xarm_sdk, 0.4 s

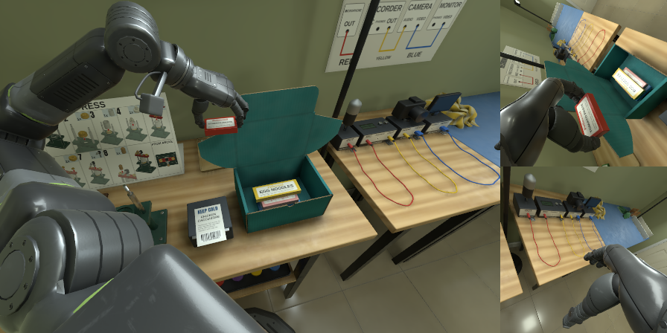R 516 -154 348, 0 0 -100, 100 0 0, 96, tips 15 -12 123, 21 106 124, 4 106 125, -13 107 122, -28 104 102. L 331 350 324, 24 24 -94, -72 70 0, 69, tips 15 -5 125, 23 -89 126, 7 -89 125, -10 -43 56, -22 -41 51. Base. Head 37 46. Camera 56 50 595, 55 42 -72, 61 -79 0
right.set_servo_cartesian([516.5, -153.7, 347.5, -179.8, 0.2, 90.0])
right.set_gripper_position(850)
right.move_thumb(14.9, -12.0, 123.1)
right.move_index(21.1, 105.6, 124.2)
right.move_middle(4.0, 106.3, 125.3)
right.move_ring(-12.5, 106.7, 121.6)
right.move_little(-28.1, 104.4, 102.2)
left.set_servo_cartesian([331.5, 350.2, 323.9, -179.7, 20.1, -134.0])
left.set_gripper_position(613)
left.move_thumb(14.9, -4.9, 124.7)
left.move_index(23.4, -89.2, 125.9)
left.move_middle(6.8, -89.0, 125.4)
left.move_ring(-9.7, -42.5, 56.3)
left.move_little(-21.8, -41.5, 51.4)
base.move(0.0, 0.0, 0.0)
head.move(37.5, 46.2)

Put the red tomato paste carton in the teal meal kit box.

right.set_servo_cartesian([517.7, -154.1, 346.8, -179.7, 0.1, 90.0])
left.set_servo_cartesian([393.4, 271.5, 284.9, -180.1, 19.8, -133.5])
left.set_gripper_position(482)
left.move_thumb(16.0, -34.9, 121.7)
left.move_index(22.4, -75.0, 125.9)
left.move_middle(6.3, -73.1, 123.3)
left.move_ring(-9.8, -42.7, 56.0)
left.move_little(-21.3, -41.1, 51.8)
base.move(0.1, 0.0, 0.0)
head.move(37.3, 46.2)
